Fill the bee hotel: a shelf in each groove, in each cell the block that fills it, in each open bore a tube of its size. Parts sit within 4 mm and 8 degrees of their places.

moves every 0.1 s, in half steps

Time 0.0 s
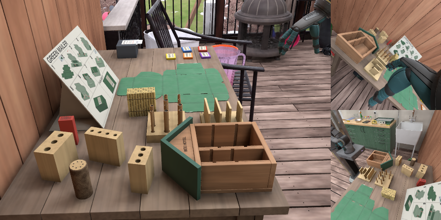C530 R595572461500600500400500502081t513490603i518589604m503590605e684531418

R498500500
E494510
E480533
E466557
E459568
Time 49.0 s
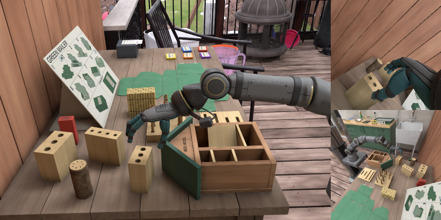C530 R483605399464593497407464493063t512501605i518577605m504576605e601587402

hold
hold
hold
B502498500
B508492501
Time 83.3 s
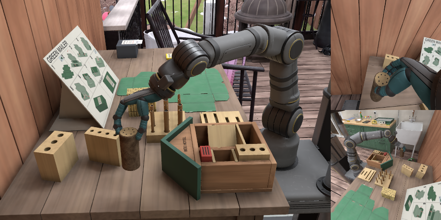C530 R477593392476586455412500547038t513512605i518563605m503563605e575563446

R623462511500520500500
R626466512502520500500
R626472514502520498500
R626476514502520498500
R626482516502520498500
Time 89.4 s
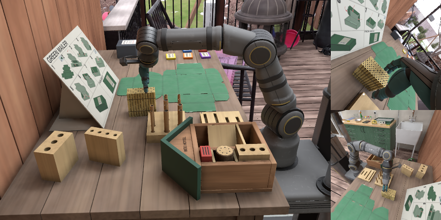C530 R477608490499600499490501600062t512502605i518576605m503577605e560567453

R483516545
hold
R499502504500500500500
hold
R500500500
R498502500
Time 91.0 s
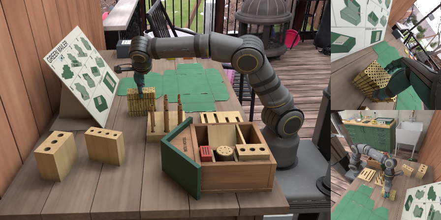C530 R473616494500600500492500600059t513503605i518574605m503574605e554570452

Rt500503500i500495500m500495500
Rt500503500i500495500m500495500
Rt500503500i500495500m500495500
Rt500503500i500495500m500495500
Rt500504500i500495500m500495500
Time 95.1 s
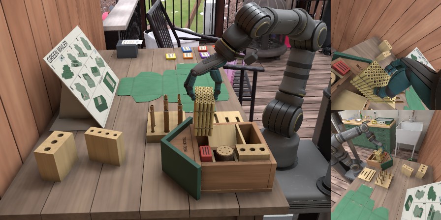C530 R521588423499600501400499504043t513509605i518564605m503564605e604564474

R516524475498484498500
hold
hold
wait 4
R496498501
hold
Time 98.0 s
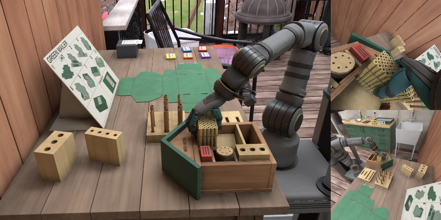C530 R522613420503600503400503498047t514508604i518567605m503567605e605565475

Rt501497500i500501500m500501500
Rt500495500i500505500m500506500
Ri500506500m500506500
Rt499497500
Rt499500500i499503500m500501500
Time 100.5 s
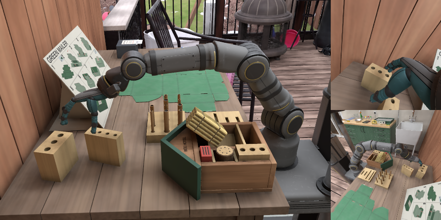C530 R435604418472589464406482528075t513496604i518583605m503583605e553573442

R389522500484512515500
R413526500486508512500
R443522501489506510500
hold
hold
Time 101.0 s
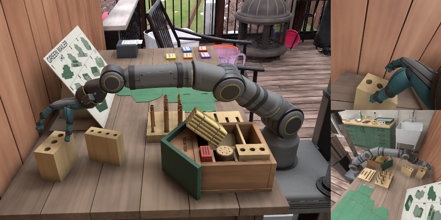C530 R420608417464584459409478534075t513496604i518583605m503583605e539587442

R498500500
hold
hold
R498520502
R498540502
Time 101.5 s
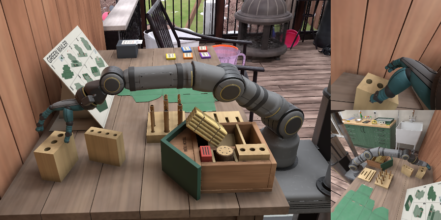C530 R420610417464583459409477535075t513496604i518583605m503583605e539587441

R498554500
R498552500
R498536500
hold
hold
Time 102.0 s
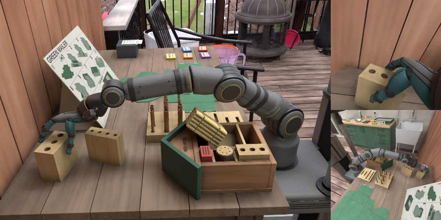C530 R419619417464583459409477535075t513496604i518583605m503583605e539587441

Rt500504500i500497500m500497500
Rt500506500i500495500m500495500
Rt500506500i500495500m500495500
Rt500506500i500495500m500495500
R500498502t500506500i500495500m500495500
Rt500506500i500495500m500495500
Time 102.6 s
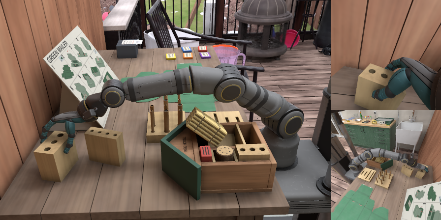C530 R419619417464584459409477535059t513504604i517575605m503576605e539587441

Rt500501500i501500500m500495500
Rt500506500i500497500m500499500
Rt500517499i500490500m500496499
Rt501527497i499483499m500492499
Rt502529496i499482499m500490499
Rt502530495i500481498m500489499
Ri500481498
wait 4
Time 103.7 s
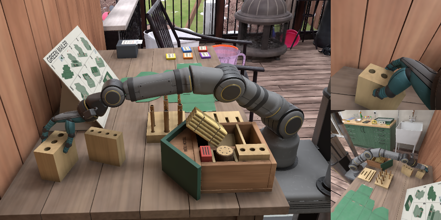C530 R420618417464584459409478535054t513506605i518573605m503573605e539587441

R502488502
R507478503
R509470503500502502500
R509470505
R507476503
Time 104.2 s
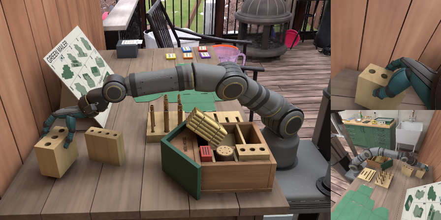C530 R421614418463583459409477535054t513506605i518573605m503573605e540585441

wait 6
R502498502
hold
R502496502
hold
hold
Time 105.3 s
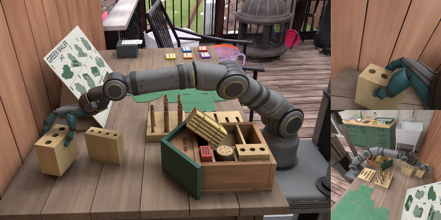C530 R421613418463583459409477535054t513506605i518573605m503573605e541584441

R502472510500498500500
R505444519500496500500
R511418541500492498500
R520408560500488498500
R531410578500484498500
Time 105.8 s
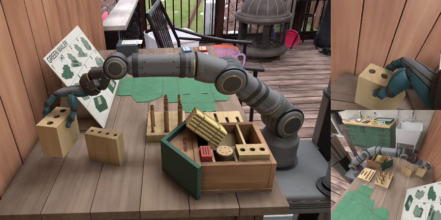C530 R423600425466584457407478531054t513506605i518573605m503573605e541583445

R544420586500482498500
R561440591500482498500
R573458592500482498500
R583482588500482498500
R586508581500484498500
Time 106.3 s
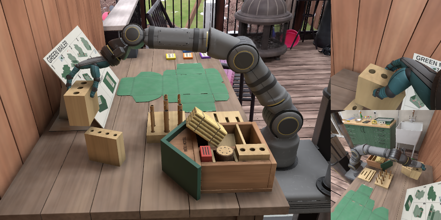C530 R438590444473584453404479518054t513506605i518573605m503573605e551572457

R578544569500488498500
R563574555500490498500
R542598534
R521608519e509496503
R509596507
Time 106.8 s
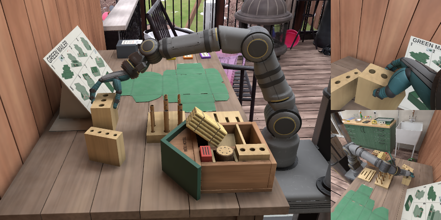C530 R449606452476584451403479512054t513506605i518573605m503573605e562566462

R503574504
R500544502
hold
hold
hold
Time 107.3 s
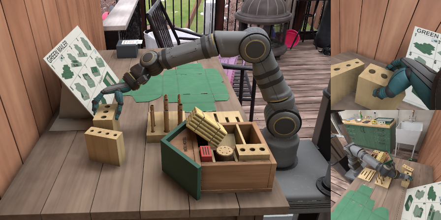C530 R449616453476584452403480513054t513506605i518573605m503573605e561567462

hold
R500502502
R500506500502500498500
R500512500
R500512500t502523497i499486499m501493499
R500510502t501508500i500495500m500497500
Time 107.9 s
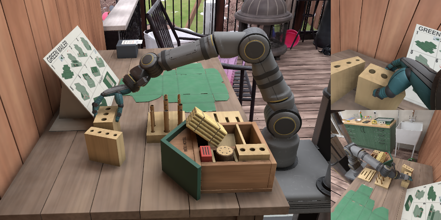C530 R449618453477585452403481512054t513506605i517573605m503573605e560567462

Rt500499500i500501500m500501500
Rt500499500i500501500m500501500
Rt500499500i500502500m500502500
Rt500499500i500503500m500503500
Rt500495500i500505500m500505500
Ri500503500m500503500
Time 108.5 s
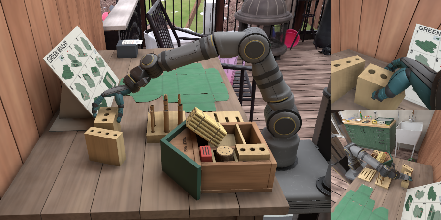C530 R449618453477585452403481512065t513500605i517578605m503578605e560567462

Rt500498500i500502500m500502500
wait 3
R500476500
R502450500
R514426500506498497500
R531418501511498494500
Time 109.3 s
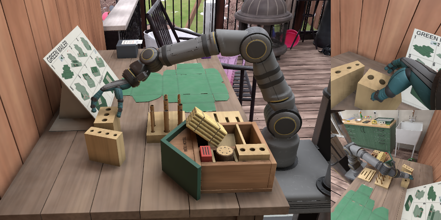C530 R449613453477585452403481512067t513499605i518579605m503579605e562566461

R551412500521496491500
R567410499526496488500
R577410498532496487500
R581412499534496484500
R585416499534494484500
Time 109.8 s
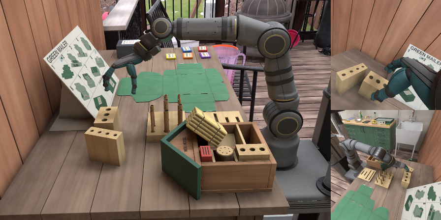C530 R462594453485593468401486506067t513499605i518579605m503579605e573562458

R587418500536494484500
R589424498536494484500
R585434499536494484500
R569456499528496487500
R548478498521496491500
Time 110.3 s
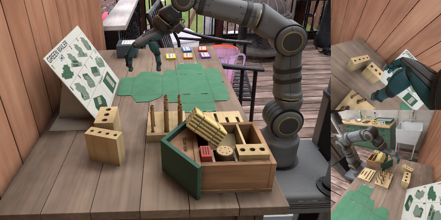C530 R483577453497600495400497500067t513499605i518579605m503579605e583561457

R526492500511498494500
hold
hold
hold
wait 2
R498502500
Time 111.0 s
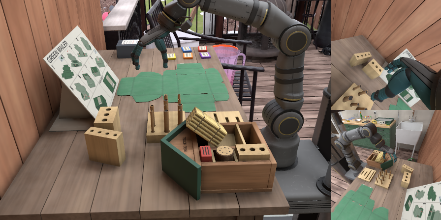C530 R486576453499600500400499499067t513499605i518579605m503579605e585561457

R498502498
hold
hold
hold
B499499500
B491496500
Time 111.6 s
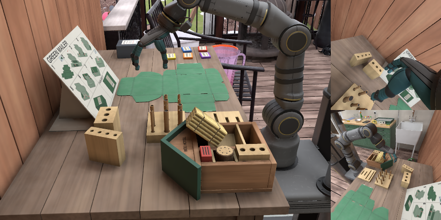C530 R486577453500600500400500499067t513499605i518579605m503579605e585561457

B479490499
B469485499
B468484499
B477488499
B490495500
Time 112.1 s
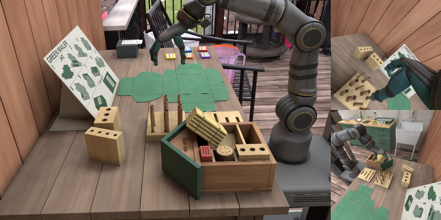C530 R500576460499600500400499499067t513499605i518579605m503579605e598561464

hold
hold
hold
hold
R498496500
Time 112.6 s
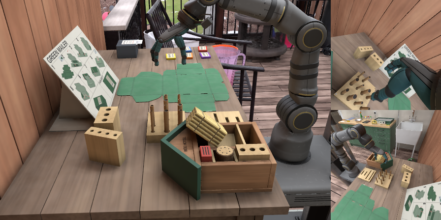C530 R500577460499600500400499499067t513499605i518579605m503579605e598561464

R498484500e500482500
R498466500e500464500
R498448502e500450500
R498436502e496448501
R498436502e496448499
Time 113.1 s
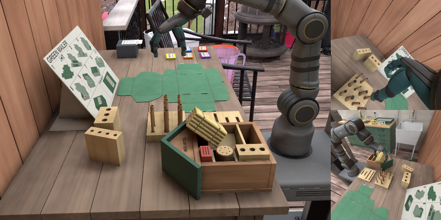C530 R500569460499600500400499499067t513499605i518579605m503579605e598553464

R500444500e498448500
R498448502e500448500
R498448500e500448500
R498448502e500448500
R500450500e500448500
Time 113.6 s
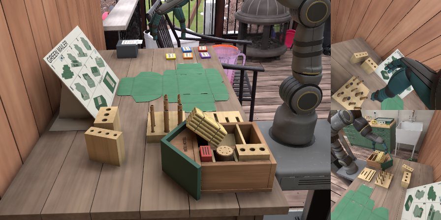C530 R500556460499600500400499499067t513499605i518579605m503579605e597542464

R500454502e502450500
R498462500e506450501
R498476502e506464501
hold
hold
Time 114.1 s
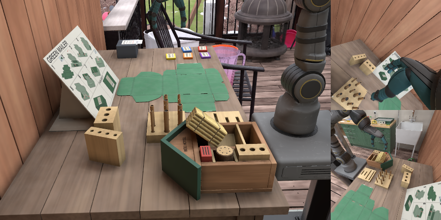C530 R500549460500600500400500499067t513499605i518579605m503579605e598533464

hold
R500514488496498490500t500499500i500502500m500502500
R502532473491496479500
R505550457487496470500t500499500
R506560448484494462500
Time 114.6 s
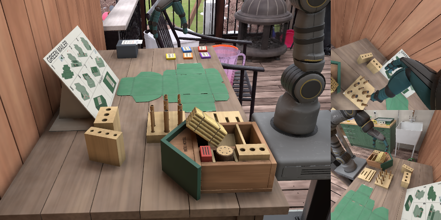C530 R501555455512599494401512497070t513498605i518581605m503581605e595533464

R507568442483494458500
R506570440483494456500
R506572440483494458500
R507572442483494458500
R509574442483494456500
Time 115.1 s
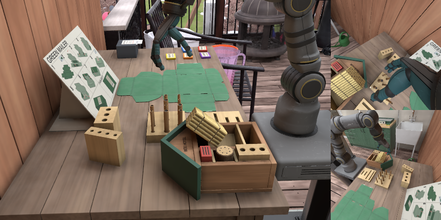C530 R503569442540590485408539490070t513498605i518581605m503581605e584535462

R509576442485494456500
R508576440485494456500
R509578442485494458500
R509582442485494458500
R509584444485494458500
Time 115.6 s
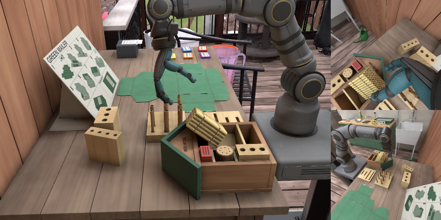C530 R506586429568570478427565480070t513498605i518581605m503581605e571541460

R506576452488494465500
R504564465492496475500
R503540481496498487500
hold
hold
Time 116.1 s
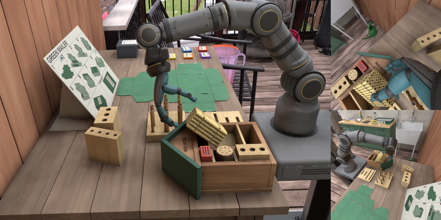C530 R508598422580555476440576474070t513498605i518581605m503581605e563547458

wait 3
R500498502
hold
R500498502
R500498502
hold
hold
R513514508t500502500i500498500
R529528514t500506501i500496501m500498500
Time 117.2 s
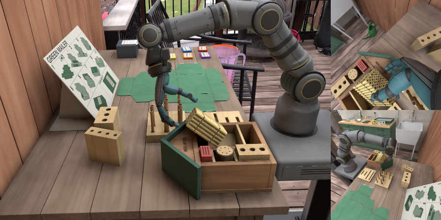C530 R508598422580555476440576474069t513499605i518580605m503581605e563546458

R535534517t500501500i500499500
R533532515498500498500t500503500i500498500m500499500
R520522511t500512500i500492500m500496500
R509510507t500501500i500499500m500497500
Rt500506500i500496500m500496500
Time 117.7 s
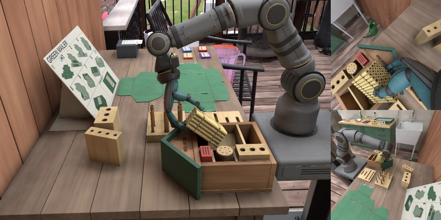C530 R514604424580554476441576473056t513507605i518574606m503577605e568543459

Rt500499500i500500499
Rt500501500i500498500m500495500
Rt500501500i500496500m500495500
Rt500501499i500495500m500495500
Rm500495500
Rt500502500i500496500m500495500
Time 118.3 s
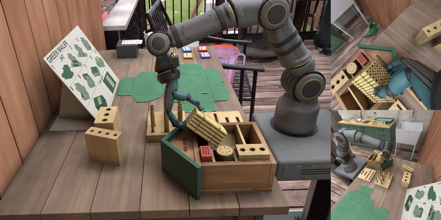C530 R514604424580554476441576473048t513509605i517569605m503569606e568543459

Rt500504500i500495500m500495500
Rt499500500i500495500m500499500
Rt500505500i500498500m500498500
Rt501516498i500493499m500496499
Rt502525496i500487498m500492498
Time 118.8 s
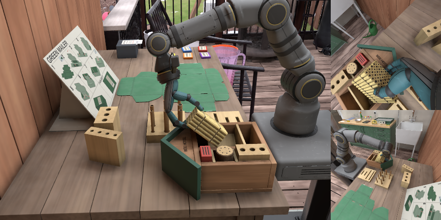C530 R514604424580554476440576473044t513510605i517566606m503567606e568543459

Rt502525495i500485497m500491498
Rt502526494i500482496m500489497
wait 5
R500492502
R500484502
R500478502
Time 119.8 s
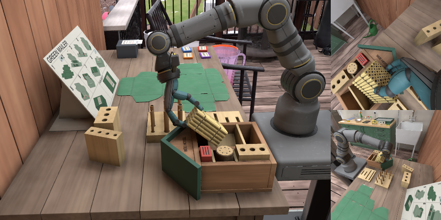C530 R514603425580555476440576473042t513511605i518566605m503566605e568543459

R500476500
R500476500
R498476500
R500476502
R500478502
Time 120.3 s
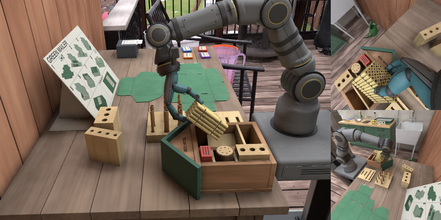C530 R514598424580555476440576473042t513511605i518566605m503566605e569542459

R500484502
hold
hold
hold
R496474499501500504500
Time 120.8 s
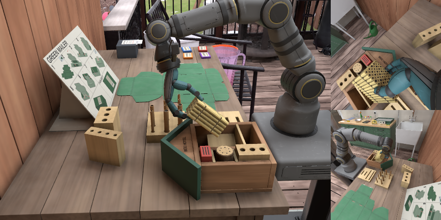C530 R514596424580555476440576473042t513511605i518566605m503566605e569542460

R489452496503502508500
R475444486507504519500
R464450476509506531500
R454462469513506540500
R452472467513508542500
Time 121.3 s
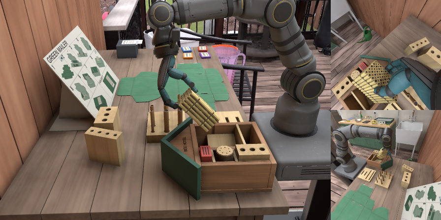C530 R508587421569568477428566479042t513511605i518566605m503566605e571541458

R450480466513508544500
R450486466515508544500
R450492464515508544500
R450498464515508544500
R450502464515508544500
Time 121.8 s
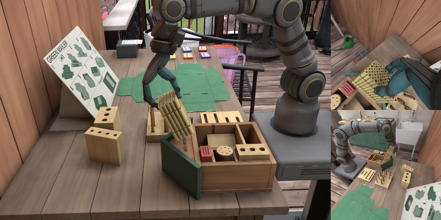C530 R497585414545588482411544490042t513511605i518566605m503566605e573540454

R450508466518508546500
R450516466519510543500
R450526466519508543500
R456548469516506536500
R468572477513504528500
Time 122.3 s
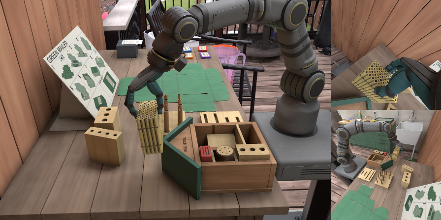C530 R484590406511599495401511500042t513511605i518566605m503566605e574541449

R482600487507504519500
R491616495
R498610500
R501586504
R501552504
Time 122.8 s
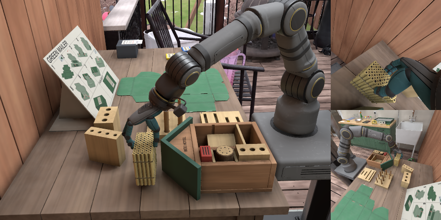C530 R481610404502600498400502502042t513511605i518565605m503566605e573543445

hold
hold
hold
hold
R500498500504498501500
R500498500507498503500
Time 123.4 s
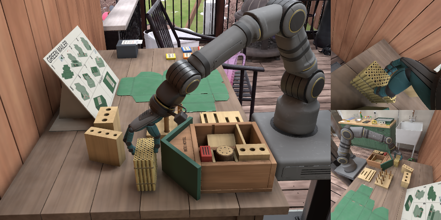C530 R482615404502600498400502502042t513511605i518565605m503566605e572544444

R500504500507498503500
R500510502505500503500t502520497i498487498m501493499
R502510502t500507500i499496500m500497500
R504504501t500499500i500501500m500501500
Rt500499500i501501500m500501500
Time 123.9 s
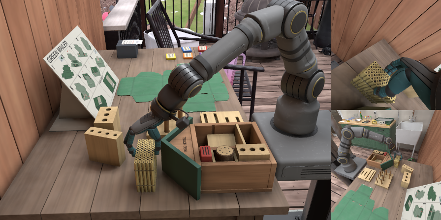C530 R482616404500600502400500501044t513510605i518566606m503566606e573544443

Rt500499500i501502500m500502500
R500500502t500498500i500502500m500502500
Rt500495500i500505500m500506500
Rt500497500
R498496502m500503500
R498478502
